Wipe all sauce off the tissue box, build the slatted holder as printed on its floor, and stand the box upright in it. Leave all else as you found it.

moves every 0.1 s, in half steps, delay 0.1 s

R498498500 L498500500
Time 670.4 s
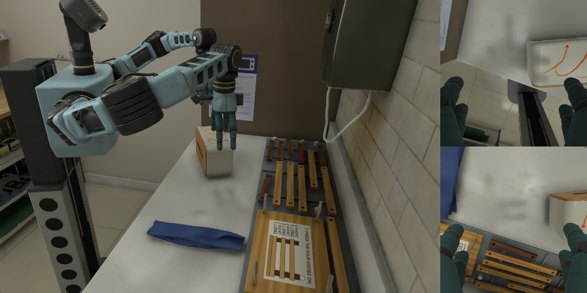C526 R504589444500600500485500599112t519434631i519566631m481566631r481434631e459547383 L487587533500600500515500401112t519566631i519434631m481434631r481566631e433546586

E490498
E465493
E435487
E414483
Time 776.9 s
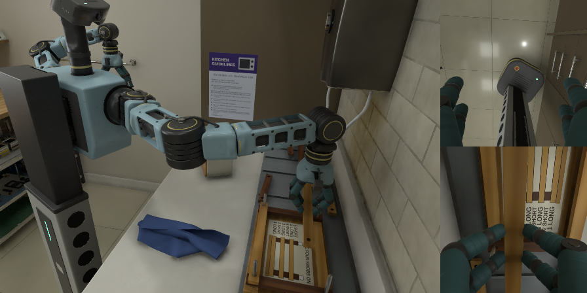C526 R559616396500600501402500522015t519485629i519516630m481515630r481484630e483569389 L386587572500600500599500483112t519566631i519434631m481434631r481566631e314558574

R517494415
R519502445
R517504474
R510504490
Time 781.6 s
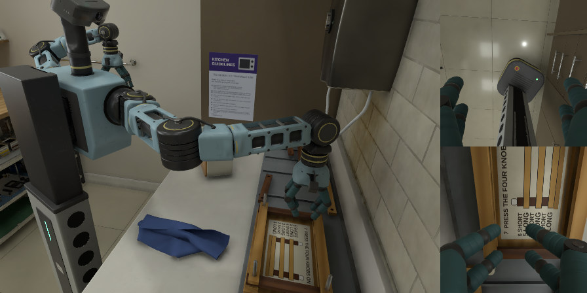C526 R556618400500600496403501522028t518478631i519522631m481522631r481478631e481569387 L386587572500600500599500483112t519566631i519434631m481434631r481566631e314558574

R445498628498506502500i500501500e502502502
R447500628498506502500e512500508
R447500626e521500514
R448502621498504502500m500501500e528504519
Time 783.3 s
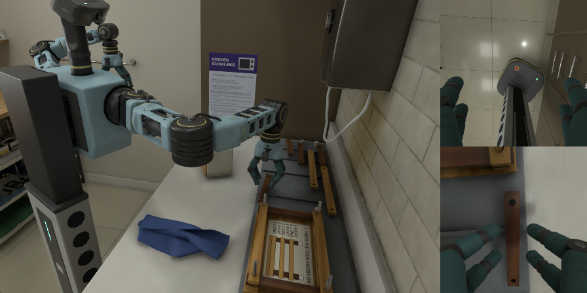C526 R539627443498600493404500528030t518477631i519523631m481523631r481477631e487569392 L386587572500600500599500483112t519566631i519434631m481434631r481566631e313558574

R500538502
R498534498
R496524499
hold
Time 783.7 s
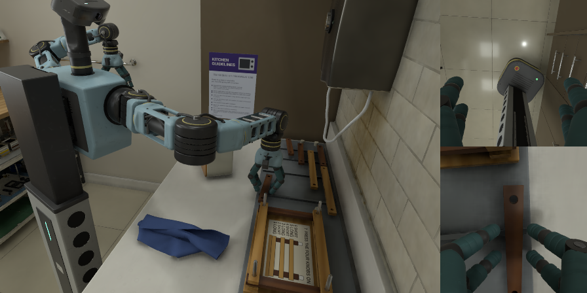C526 R539634444498600493404500528030t518477631i519523631m481523631r481477631e488569393 L386587572500600500599500483112t519566631i519434631m481434631r481566631e313558574

hold
Rt500504500i500496500m500496500r500505500
hold
Rt500504500i500496500m500496500r500505500
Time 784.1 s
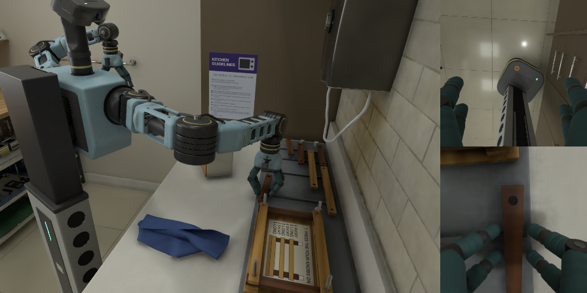C526 R539636444498600493404500528028t518478631i519522631m481523631r481478631e488569393 L386587572500600500599500483112t519566631i519434631m481434631r481566631e313558574

Rt500504500i500496500m500496500r500504500
Rt500504500i500496500m500496500r500503500
Rt500504499i500494498m500494498r500507498
Rt500512495i500480492m500480492r500521491
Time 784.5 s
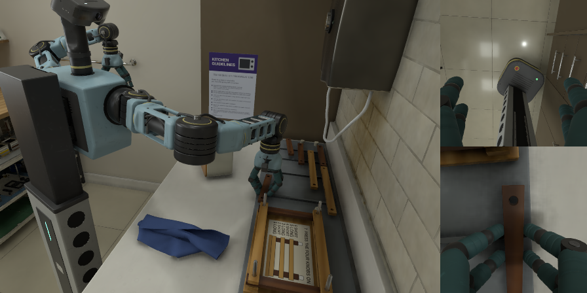C526 R539635444498600493404500528019t518483631i519518631m481518631r481483631e488569393 L386587572500600500599500483112t519566631i519434631m481434631r481566631e313558574

Rt500520490i500469483m500469483r500532482
Ri500470484m500470484r500530483
Rt500517492i500471485m500471485r500528485
hold
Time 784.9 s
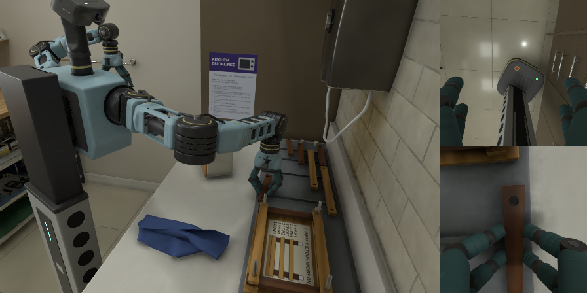C526 R539636444498600493404500528016t518485630i519516630m481517630r481485630e488569393 L386587572500600500599500483112t519566631i519434631m481434631r481566631e313558574

Rt500517492i500471484m500471484r500529484
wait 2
R498474498
R498446498t500518491i500470483m500470483r500530483
R497416495e492502493
R497400486e490502492
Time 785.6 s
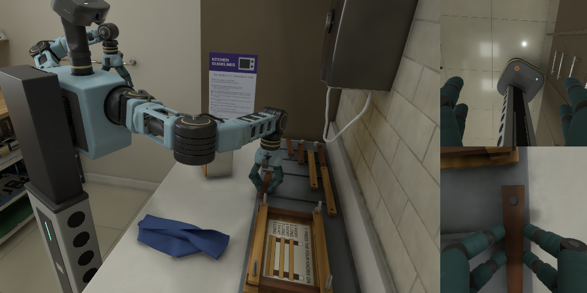C526 R539631444498600493404500528015t518485630i519516630m481517630r481485630e488569393 L386587572500600500599500483112t519566631i519434631m481434631r481566631e313558574

R495404468500506498500t500520491i500468482m500468482r500532482e483506485
R496420450500514498500t500520490i500467480m500467480r500533480e476498483
R494444440500526500500e468500476
R494466432502538500500
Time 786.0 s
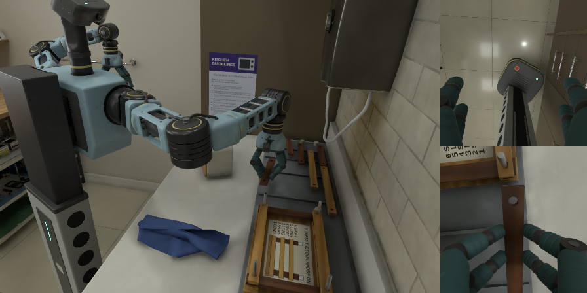C526 R539616439499600494405501532015t518485629i519516630m481517630r481485630e485569390 L386587572500600500599500483112t519566631i519434631m481434631r481566631e313557574

R494482424502546498500
R493494409502550498500
R492498402500550498500
R490498396500550498500
